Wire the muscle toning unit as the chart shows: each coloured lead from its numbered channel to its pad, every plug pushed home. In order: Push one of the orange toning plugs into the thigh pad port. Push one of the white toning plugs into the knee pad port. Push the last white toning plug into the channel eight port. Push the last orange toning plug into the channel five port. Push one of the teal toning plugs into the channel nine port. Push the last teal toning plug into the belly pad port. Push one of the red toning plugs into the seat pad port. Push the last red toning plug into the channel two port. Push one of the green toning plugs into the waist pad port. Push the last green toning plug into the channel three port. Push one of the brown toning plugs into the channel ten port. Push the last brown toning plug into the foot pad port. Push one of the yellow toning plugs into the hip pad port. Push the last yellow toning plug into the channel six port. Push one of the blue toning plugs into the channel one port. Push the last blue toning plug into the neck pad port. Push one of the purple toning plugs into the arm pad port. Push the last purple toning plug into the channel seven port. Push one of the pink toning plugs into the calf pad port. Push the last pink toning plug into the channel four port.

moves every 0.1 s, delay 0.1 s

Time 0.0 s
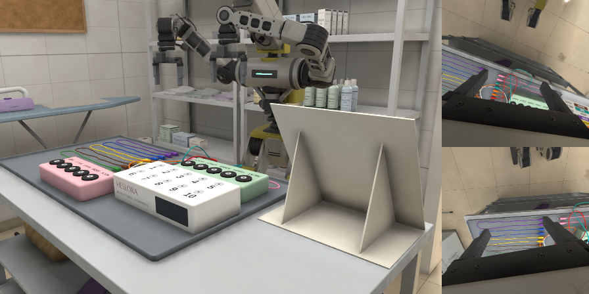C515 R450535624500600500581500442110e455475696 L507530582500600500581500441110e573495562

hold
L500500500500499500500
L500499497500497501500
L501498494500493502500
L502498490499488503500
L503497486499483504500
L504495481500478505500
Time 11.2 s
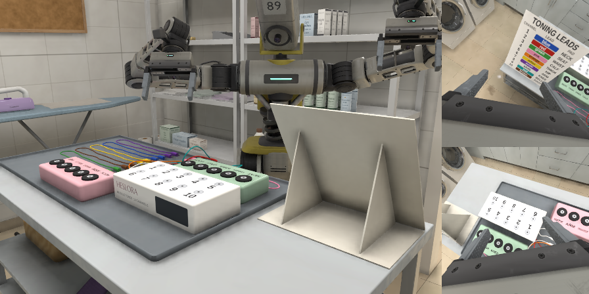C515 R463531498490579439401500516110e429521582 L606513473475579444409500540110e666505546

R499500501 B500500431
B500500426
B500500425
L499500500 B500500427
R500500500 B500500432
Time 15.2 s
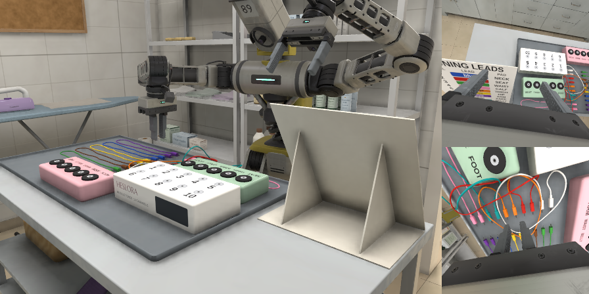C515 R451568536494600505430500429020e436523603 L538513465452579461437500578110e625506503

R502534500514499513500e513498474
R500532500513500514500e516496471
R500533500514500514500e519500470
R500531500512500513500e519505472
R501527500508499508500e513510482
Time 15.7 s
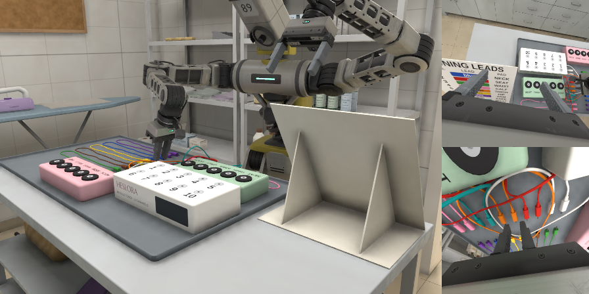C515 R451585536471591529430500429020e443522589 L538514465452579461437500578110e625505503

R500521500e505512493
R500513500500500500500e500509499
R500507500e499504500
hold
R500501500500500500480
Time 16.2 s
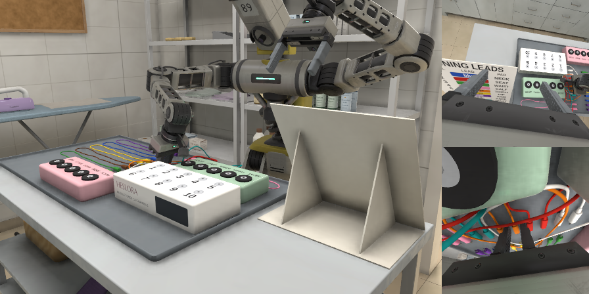C515 R451593537466588533430500428020e447527584 L538513465452579461437500578110e625505503

hold
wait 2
R499499501
R493492507
R488484512
R491480509498501498500
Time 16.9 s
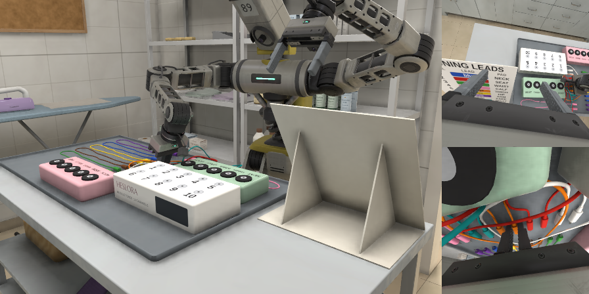C515 R451593537466588533430500428011e446526586 L538513465452579461437500578110e625505503

R498477503496502496500
R505465495492505492500
R510453490487507488500
R513446487484507486500
R516447484483506486500
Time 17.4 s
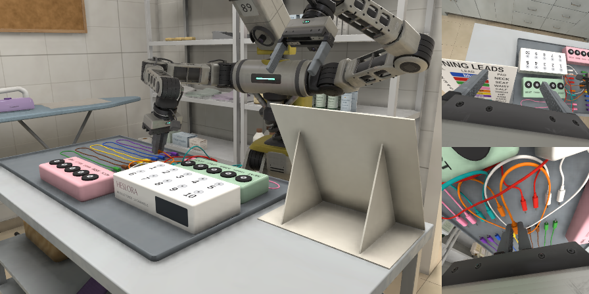C515 R450576538478595524426500433011e441519594 L538513465452579461437500578110e625505503

R522457478482506486500
R528469473482505486500
R533478469482504486500
R535482466481503486500
R538487463480503486500
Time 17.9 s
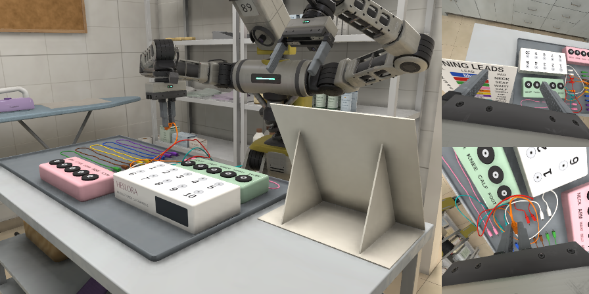C515 R463555526505600493420500441011e439514597 L538513465452579461437500578110e625505503

R540492461480503487500e502508494
R542498460480503487500
R542502459480502487500
R541506459480502487500
R540509461479502487500
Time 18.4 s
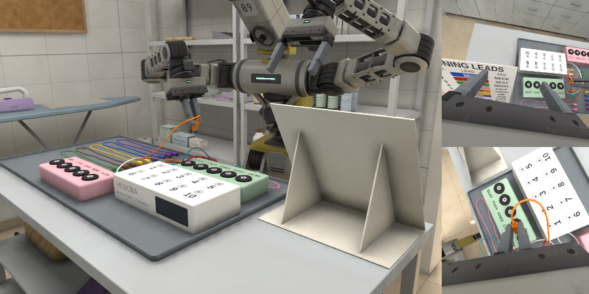C515 R483551508526589462417500445011e441520593 L538513465452579461437500578110e625505503

R537513464479502487500
R532519469479502488500
R521528479480501489500
R511534490482501490500
R503532497488501493500
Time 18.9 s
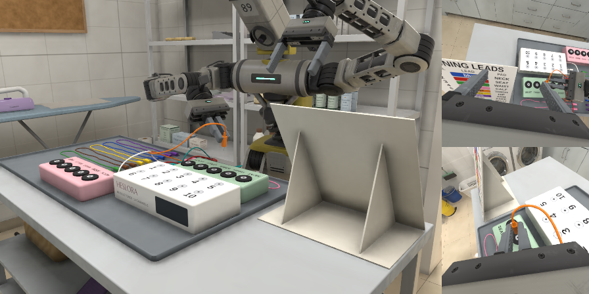C515 R503559489543558431415500447011e444536589 L538513465452579461437500578110e625505503

R501525500494500497500
R500514500
hold
hold
hold
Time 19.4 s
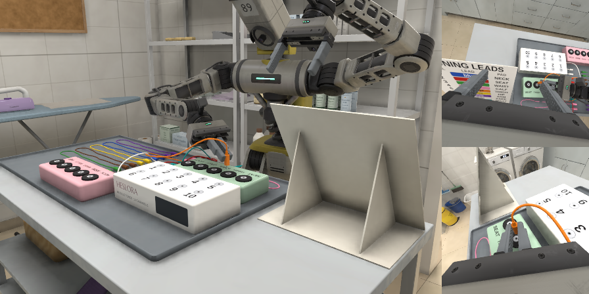C515 R503570488546547425415500448011e444547593 L538513465452579461437500578110e625505503

R502504503
R503507506499500499500
R503507505
R501506502
R500507500
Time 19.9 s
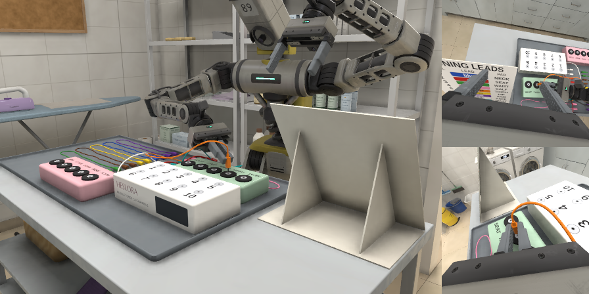C515 R504572490547546424415500448011e444549594 L538513465452579461437500578110e625505503

R500509500
R500511500e500500500
R499516500502500501500e501501499
R499517500503501501500
R498519501504501502500
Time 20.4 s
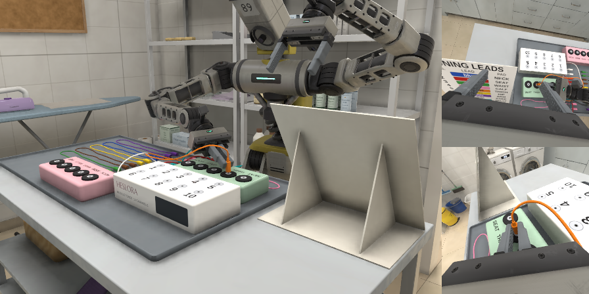C515 R504575490547545424415500447011e444549595 L538513466452579461437500578110e625505503

R497520502505500502500
hold
R498510501504500501500
R499503500502501501500
R500500500501501501500
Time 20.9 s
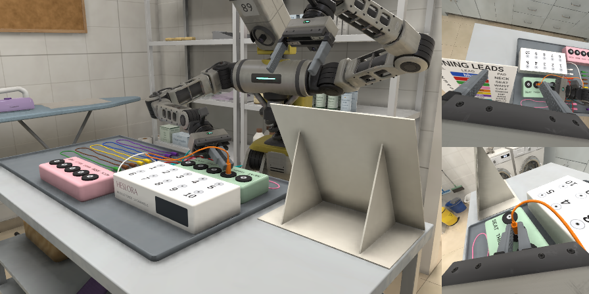C515 R504576490547545424415500447011e444550595 L538513466452579461437500578110e625505503

R500498500
R499497500501500500500
hold
hold
R499505501501500500500
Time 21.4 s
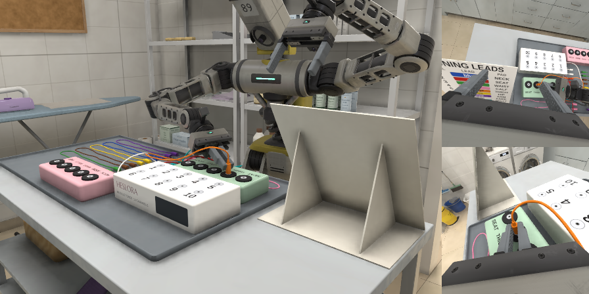C515 R504576490546547425415500448011e444550594 L538513465452579461437500578110e625505503

R498512501502500501500
R497515502
R497516502
R498510501503501501500
R499504500502501501510
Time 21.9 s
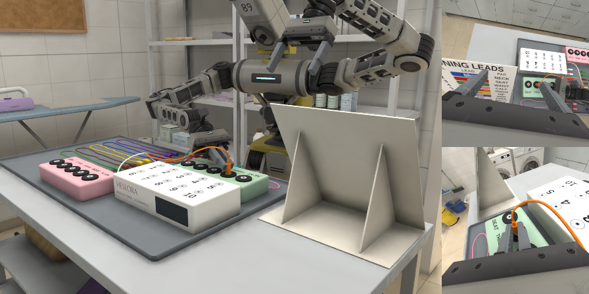C515 R504576490547545424415500447011e444550595 L538513466452579461437500578110e625505503

R500502500
R500502500501500500500
hold
R499500501
R495495507
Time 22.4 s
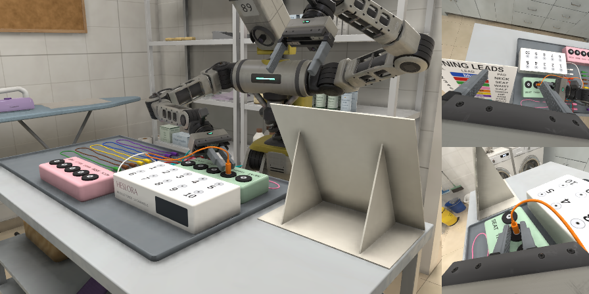C515 R504577490547546424415500448021e444551595 L538513465452579461437500578110e625505503

R491489515
R487486522
R485485526501500501500e484487525
R483476523504499502500
R481468518508498505500
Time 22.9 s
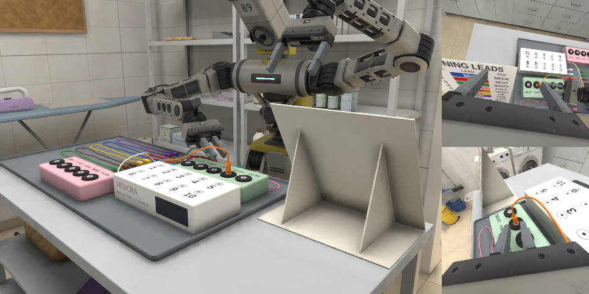C515 R498570500546547425415500448021e439547603 L538513465452579461437500578110e625505503

R475467514513497508500
R468471514517496511500
R462476514519495512500
R458480514519495512500
R454485515519496513500
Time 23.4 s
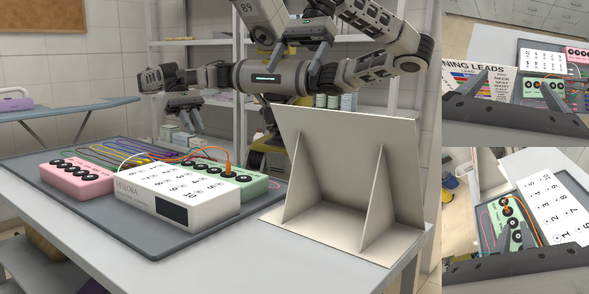C515 R481555507539572443418500443021e435530605 L538513465452579461437500578110e625505503

R451490516519496513500
R448496517519496513500
R447502517518496514500
R446507516518496515500
R448512515518496515500
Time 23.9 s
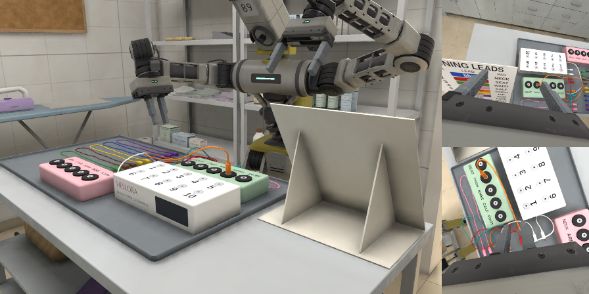C515 R455552516522594473423500437021e437518601 L538513465452579461437500578110e625505503

R455524514518496515500
R463534511517496515500
R476535507514497513500
R487527504509498509500
R495515501505499505500
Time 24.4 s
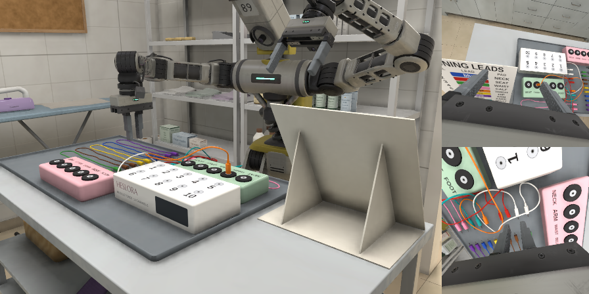C515 R436565521499600501427501431021e442517592 L538513465452579461437500578110e625505503

hold
hold
hold
R508499490505500505500
R516499481511501511500
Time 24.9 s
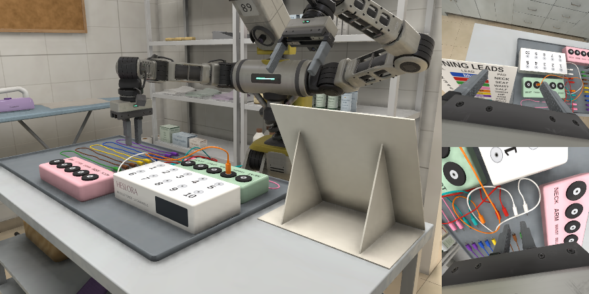C515 R435567521496600505427500431021e443518590 L538513466452579461437500578110e625505503

R518509479514501513500
R512521486514501513500
R503531498511500510500
R495534506508499508500
R490535511
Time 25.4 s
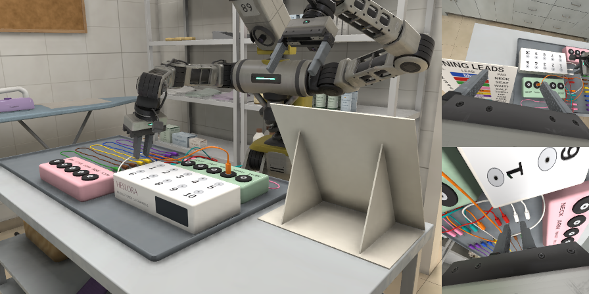C515 R441577515476593527427500432021e460521572 L538513465452579461437500578110e625505503

R490533511
R491529510
R493525508
R495517505
R497509502
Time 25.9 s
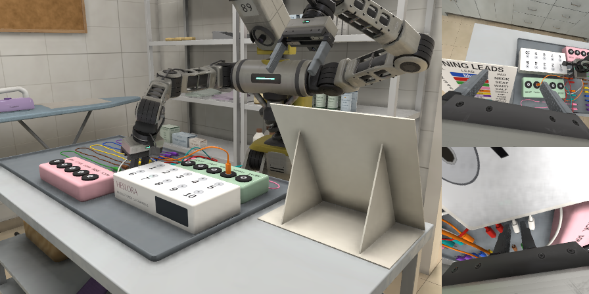C515 R437592520473592528427500432021e456529575 L538513465452579461437500578110e625505503

R499503501
R500501501500500500479
R500500500
hold
hold
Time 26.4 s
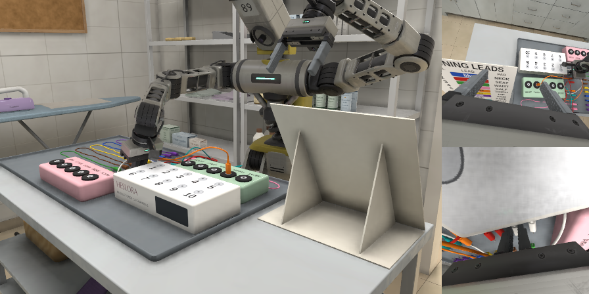C515 R436593520473592528427500432011e456530575 L538513465452579461437500578110e625505503

R501499499
R503492497499500499500
R506483493497500497500
R511474488492500493500
R515470484488500489500
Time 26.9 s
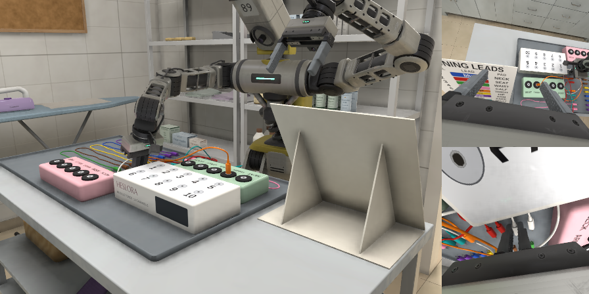C515 R438589518476594525427500431011e456528575 L538513465452579461437500578110e625505503

R517466482483501485500
R517464482481501482500
R514463487483501484500
R513464493486502488500
R515457495485503488500
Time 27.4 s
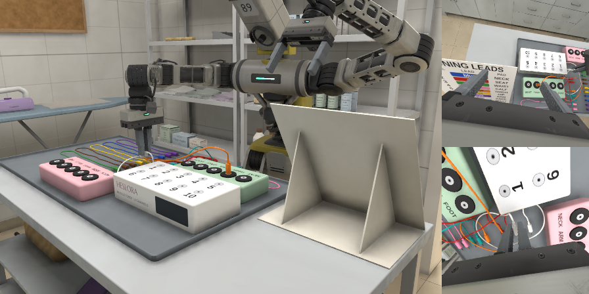C515 R446570510503600497426500433011e449521583 L538513465452579461437500578110e625505503

R520451494483504485500
R530461491481504484500e485495524
R541477488481504484500
R549490485481504485500
R552497484481504485500
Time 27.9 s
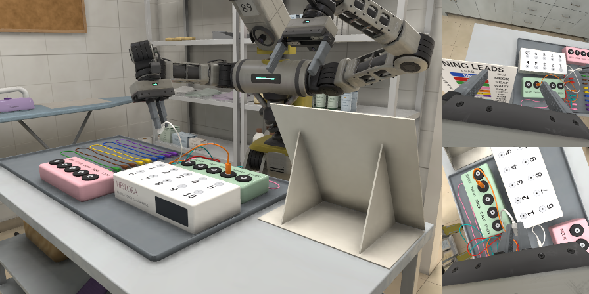C515 R462552506527590465421500438011e441518594 L538513465452579461437500578110e625505503

R552503484480504485500
R551507485479504485500
R547513486479504486500
R541518487479504486500
R527527492480504487500
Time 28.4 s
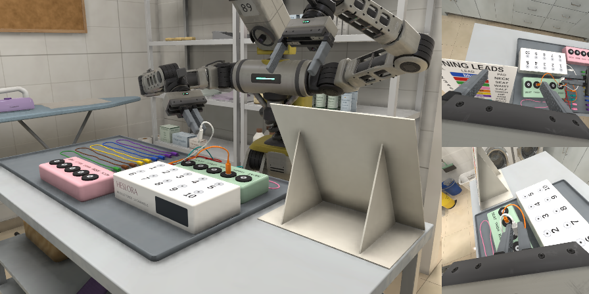C515 R488555498544561434417500444011e437531600 L538513465452579461437500578110e625505503

R514533496482503489500
R505531499488502493500
R501524500
R500513500499500500500
R500505500
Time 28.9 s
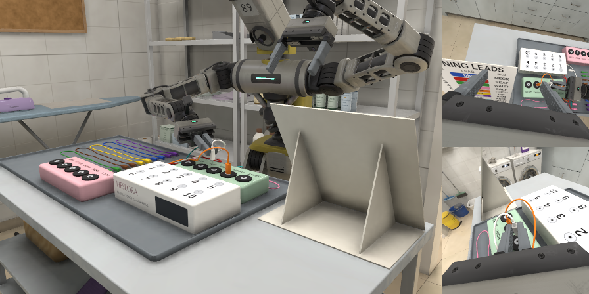C515 R494569497548539422415500448011e438548606 L538513465452579461437500578110e625505503

R500501500500500500500
hold
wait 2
R502503503499500499500
R504506506498500499500
R503507506
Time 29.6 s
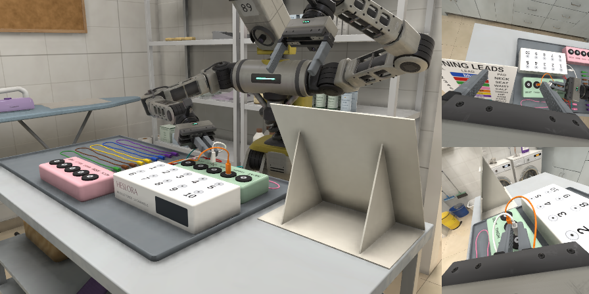C515 R494570498548538421415500448011e438549606 L538513465452579461437500578110e625505503

R501506502
R500507500
R500509500
R500511500
R500515500502500500500
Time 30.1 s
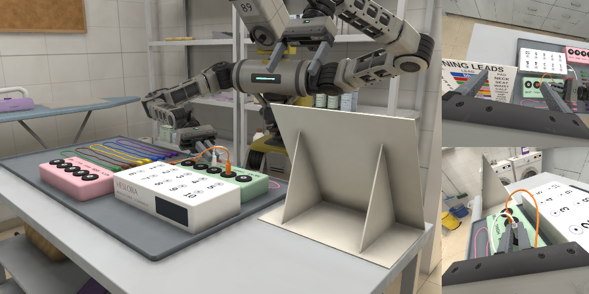C515 R495573499548537421415500448011e438552608 L538513466452579461437500578110e625505503

R500517501503500501500
R499518501504500501500
R499520502505500501500
R498516503
R499509502503500501500e499497499
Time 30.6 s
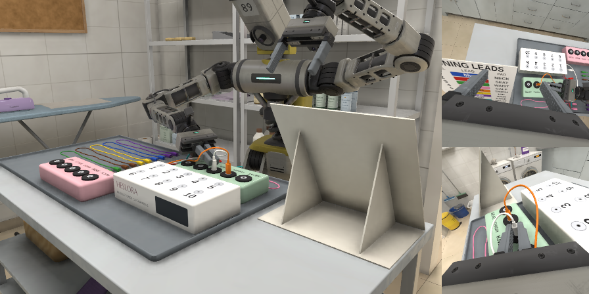C515 R495576499549536421415500448011e439553608 L538513466452579461437500578110e625505503

R501502501502500501500
R501499500501500501500
R501497500
hold
hold
